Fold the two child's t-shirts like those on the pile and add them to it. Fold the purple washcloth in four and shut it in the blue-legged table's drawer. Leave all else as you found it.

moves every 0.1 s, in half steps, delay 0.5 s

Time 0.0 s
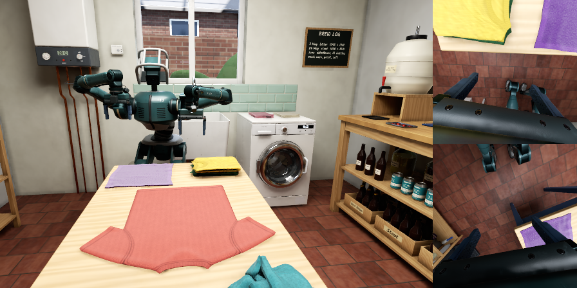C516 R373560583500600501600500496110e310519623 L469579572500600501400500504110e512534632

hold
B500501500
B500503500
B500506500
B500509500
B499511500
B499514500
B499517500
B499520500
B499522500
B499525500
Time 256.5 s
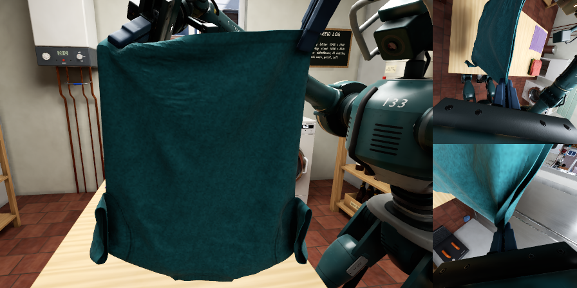C516 R462495344460545420537428441003e540499429 L528495346477584549489448585003e592492287

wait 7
R500508500 L501506502
R498516501502500499500 L500514504
R498520504 L499520505499500498500
R499520503502500499500 L499522505e503502498
R497524506503500498500 L498524508499502498500
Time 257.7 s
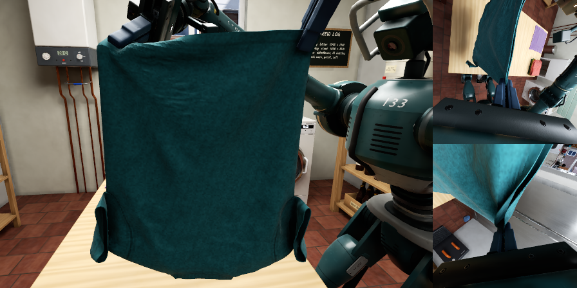C516 R462495344460545420537428441003e540499429 L528495346477584549489448585003e592492287

R497526506503500498500 L499524510499502498500
R498526508503500498500 L497526511498500497500
R497526511503500498500 L496524514
R496522514503500498500 L497522518499500498500
R496520516503500498500 L498520520499500498500
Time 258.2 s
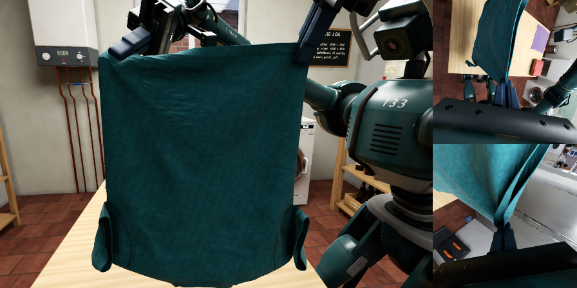C516 R462500345460547421536429439003e537501434 L528500348478585548489449585003e593494286

R494518522503498498500 L495520524
R493518527503498498500 L493518532
R492518535502500496500 L493516539501502497500
R492518542502500496500 L493514543e484488516
R491516549502498496500e489500545 L493514548
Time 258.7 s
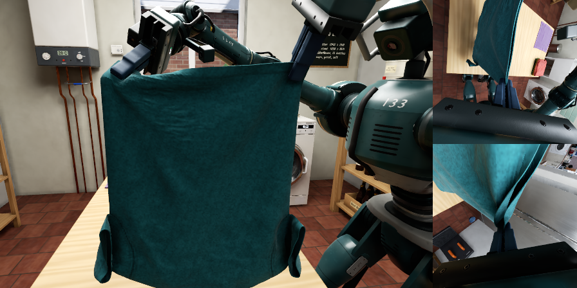C516 R461506348461551423535431437003e534503439 L527506352480586547488450586003e591495286

R492514553503498498500 L493514552
R491512556503500498500 L491514556502500499500
R488514560504500495500 L488514560501500497500
R488514560504500495500 L488514560501500497500
R488514560503498498500 L491514561
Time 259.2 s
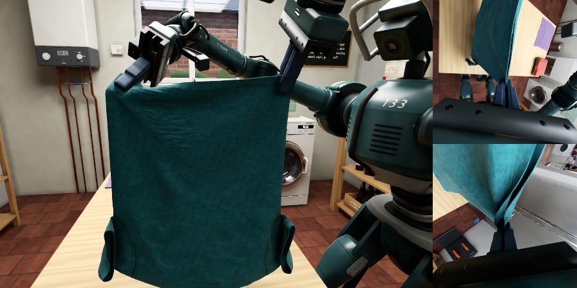C516 R459511357463554424534432435003e531505449 L525510362481586547488450586003e586492290

R490518559503498498500 L492516558502500499500e475484533
R489518557504500495500 L491518556
R489520553 L492518553502500499500
R491522549502500496500 L492520551501502497500
R492524546502502496500 L490522547
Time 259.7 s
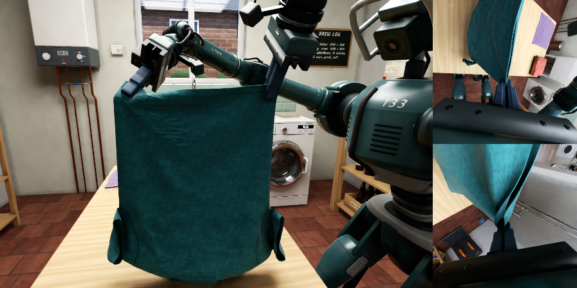C516 R456514373465557426533433433003e529506461 L523514378483586547487450586003e578489297

R492524546501502495500 L492524546499500498500
R491526544501502495500 L493524543499500498500
R492524542501502495500 L492524542e480494533
R493524539502502496500 L491526540499500498500
R493524536502502496500 L494524538
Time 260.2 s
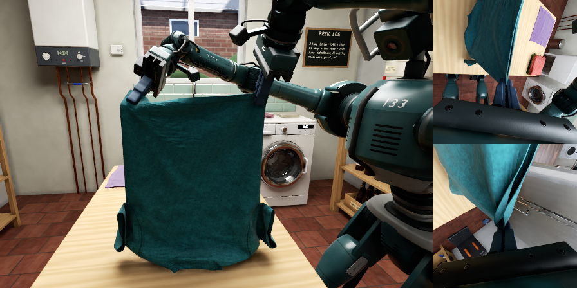C516 R453520387466560428530434431003e529509471 L520520392485587548487451586003e571487306

R495526535501502495500 L493524536501500497500
R494524534 L494524534
R493522532501502497500 L493524532499500498500
R495522531501502497500 L495522531
R495520528501502497500 L495520528
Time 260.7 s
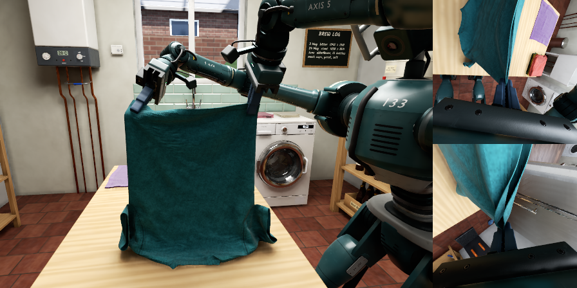C516 R451526398467563429526434430003e529512478 L518526404486587546486452587003e565486315

R495520524501502497500 L496518525500500500500
R496518521501500497500 L495518524e490500522
R498518520501500497500 L496518521e491500521
R497514518501502497500 L497516518499500498500e492502518
R497512515 L496512514e492504514
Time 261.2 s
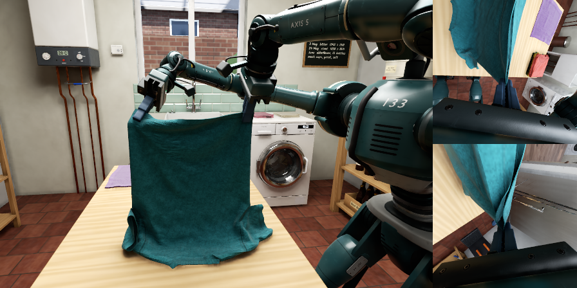C516 R449533407468564430523434429003e529516483 L516533412488588546486453587003e560487322

L498506508e495502507
R499502503 Le498502501
R500500500
hold
hold
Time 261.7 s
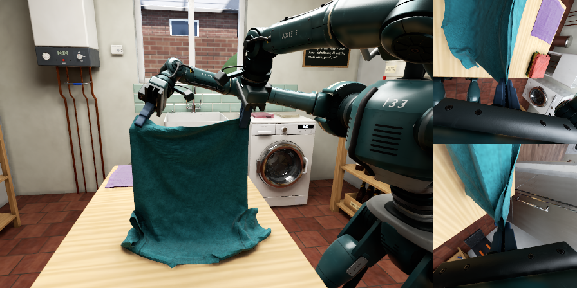C516 R448536411469565431521434428003e530517485 L515537417489588545485453587003e558488326

hold
hold
hold
hold
hold
hold
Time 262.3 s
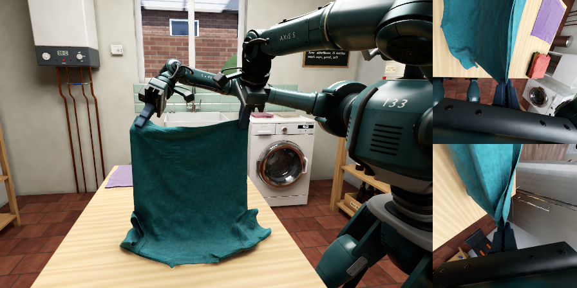C516 R448537412469565431521434428003e530518486 L515537418489588545485453587003e557488327

hold
R502500499 L502500499
R501500497 L501500497 B500499500
R501500497 L502500496 B501498500
R502500496 L502500496 B501497500
R503500494 L501500495 B501497500
R503500494e499494498 L502500492 B501496501
R504498491e502490499 L506500490 B501495501
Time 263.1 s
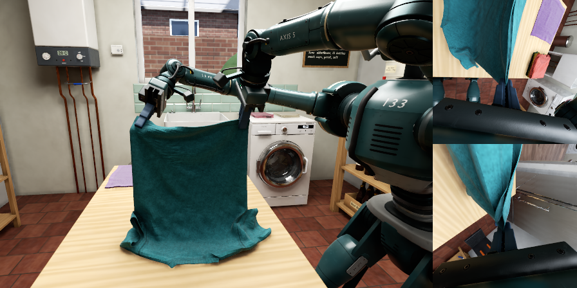C516 R448537412469565431521434428003e530518486 L515537418489588545485453587003e557488327

R504500491 L506500490 B502494500
R506500490 L506500490 B502493500
R506502487 L505500488 B502493501
R507500484 L506500487 B502492501
R507498484 L509500483 B502491501
